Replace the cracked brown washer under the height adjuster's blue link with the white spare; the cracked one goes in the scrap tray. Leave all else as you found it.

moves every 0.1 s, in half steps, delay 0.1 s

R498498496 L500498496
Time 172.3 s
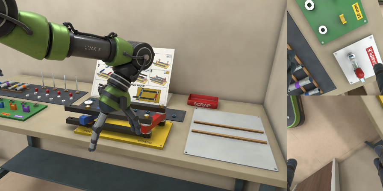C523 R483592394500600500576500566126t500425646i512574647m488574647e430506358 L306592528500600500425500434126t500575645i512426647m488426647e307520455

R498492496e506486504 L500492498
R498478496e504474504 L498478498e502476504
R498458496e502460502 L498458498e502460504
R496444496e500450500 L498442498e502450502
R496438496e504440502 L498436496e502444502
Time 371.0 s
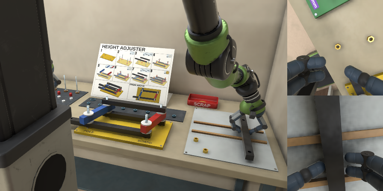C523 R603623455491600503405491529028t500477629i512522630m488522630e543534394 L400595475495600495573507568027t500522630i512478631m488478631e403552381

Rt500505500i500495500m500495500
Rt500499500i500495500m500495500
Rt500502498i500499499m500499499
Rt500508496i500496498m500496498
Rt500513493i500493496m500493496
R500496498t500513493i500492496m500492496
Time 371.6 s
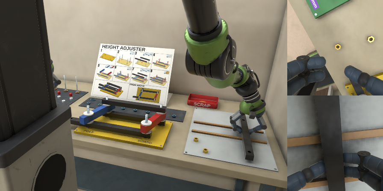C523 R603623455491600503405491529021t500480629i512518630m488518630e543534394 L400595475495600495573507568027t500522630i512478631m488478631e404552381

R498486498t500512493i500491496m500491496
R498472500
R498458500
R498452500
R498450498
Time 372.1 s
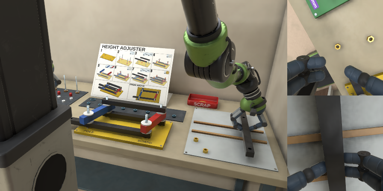C523 R603620455491600503405491529020t500481628i512518630m488518630e542535393 L401595475495600495573507568027t500522630i512478631m488478631e403552381

R498456498
R500468498
hold
hold
R498494498
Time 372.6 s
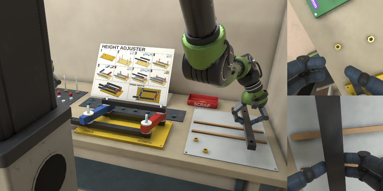C523 R603613455491600503405491529020t500481628i512518630m488518630e540537391 L400595475495600495573507568027t500522630i512478631m488478631e403552381

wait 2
R498472498
R496444500
R486414499500496500500
R470400498500488500500
R444404496500476500500
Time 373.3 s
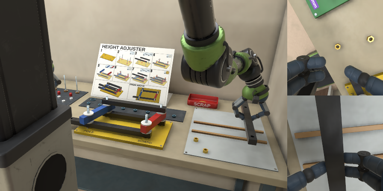C523 R602606455491600503405491529020t500481628i512518630m488518630e539538389 L401595475495600495573507568027t500522630i512478631m488478631e403552381

R418420496500464500500
R394446497500454500500
R378468495500446500500t500511495
R370486495498442502500
R368494495500440502500
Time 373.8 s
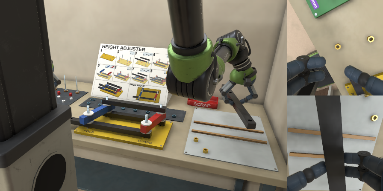C523 R586592455491600501400491504020t500481628i512518630m488518630e528544381 L400595475495600495573507568027t500522630i512478631m488478631e403552381

R368496495500442502500
R368498495500442502500
R368496495500442502500
R368498495500440502500
R368498495500440502500
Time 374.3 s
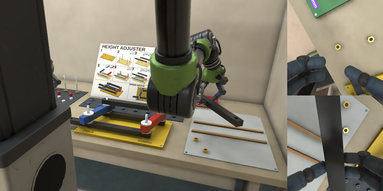C523 R559592454492600496408491463020t500481629i512518630m488518630e517549370 L400595475495600495573507568027t500522630i512478631m488478631e403552381

R368498495500440502500
R368496495500442502500
R368496495500442502500
R368496495502442502500
R370498495502442502500
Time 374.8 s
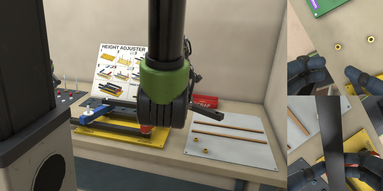C523 R532592453494600492431490428020t500481629i512518630m488518630e511551361 L400595475495600495573507567027t500522630i512478631m488478631e403552381

R376498493500444502500
R386498494500448502500i500490495m500490495
R408496496500458502500
R430498497500470502500
R460498497500482502500
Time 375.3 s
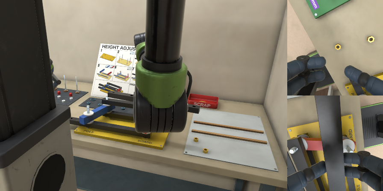C523 R507592452497600491463490408020t500481629i512518630m488518630e509551357 L400595475495600495573507568027t500522630i512478631m488478631e403552381

R480498499
hold
hold
R500496498
hold
R490498499
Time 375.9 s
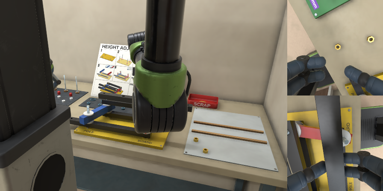C523 R502592452497599490471490405020t500481629i512518630m488518630e509551357 L400595475495600495573507568027t500522630i512478631m488478631e403552381

R470500500
R444502502
R419504506
R399506509502500500500
R387508510
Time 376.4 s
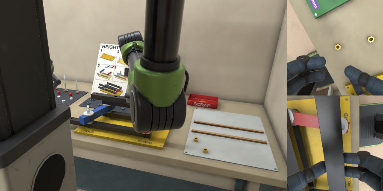C523 R493593453497599490470490405020t500481629i512518630m488518630e508551358 L400595475495600495573507568027t500522630i512478631m488478631e403552381

R387510508
R393508507
R411506506
R431502505
R456500501
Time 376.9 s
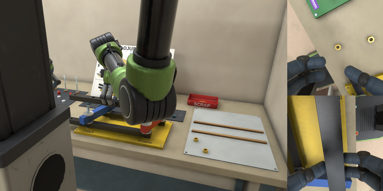C523 R471595455497600491470490405020t500481629i512518630m488518630e503550365 L400595475495600495573507567027t500522630i512478631m488478631e403552381

R476498500
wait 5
R502498496
hold
hold
R502496498
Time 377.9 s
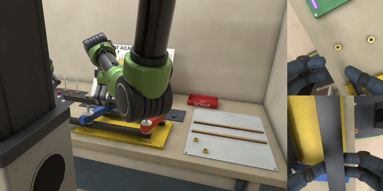C523 R467596456497600491470490405020t500481629i512518630m488518630e501550367 L400595475495600495573507568027t500522630i512478631m488478631e403552381

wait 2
R502506498
R502514496500498498500
R500518496
R500516498
R500514498
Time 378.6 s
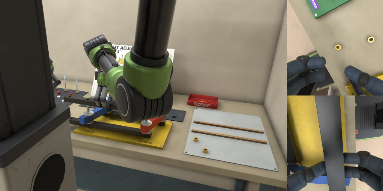C523 R467598456497600491471490405020t500481629i512518630m488518630e501550367 L400595475495600495573507568027t500522630i512478631m488478631e403552381

R500514498
hold
hold
hold
hold
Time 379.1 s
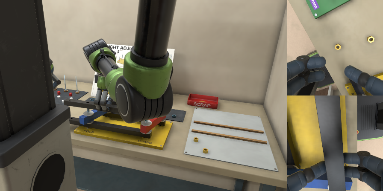C523 R467601456498600491471490405020t500481629i512518630m488518630e501550366 L400595475495600495573507568027t500522630i512478631m488478631e403552381

R502514498
R502528498
R502534496
R502530498
R500518498
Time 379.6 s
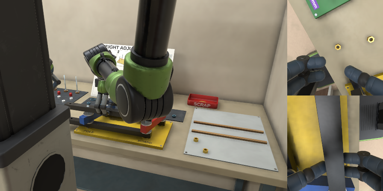C523 R467605456498600491471490405020t500481629i512518630m488518630e501550366 L400595475495600495573507568027t500522630i512478631m488478631e403552381

hold
hold
hold
R502500496t500508496i500493496m500493496
Rt500503499i500497499m500497499
Rt500499500i500501500m500501500
